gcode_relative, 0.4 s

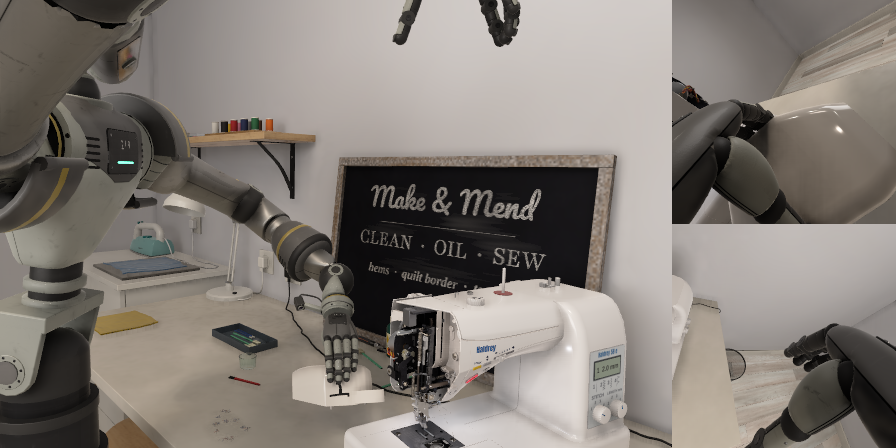R 573 -171 606, 0 0 -100, 100 0 0, 81, tips 13 -10 103, 18 89 104, 3 90 105, -11 90 102, -24 88 86. L 445 186 99, 3 -27 -96, -7 96 -27, 81, tips 13 20 98, 17 -97 99, 3 -97 101, -10 -96 98, -24 -90 84. Camera 481 -682 472, -4 99 -11, 100 4 2

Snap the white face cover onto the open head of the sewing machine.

T1 G91 G1 X0.0 Y0.1 Z0.0
T2 G91 G1 X0.0 Y0.4 Z1.1
T2 M100 (index) -0.1 -1.1 -0.2
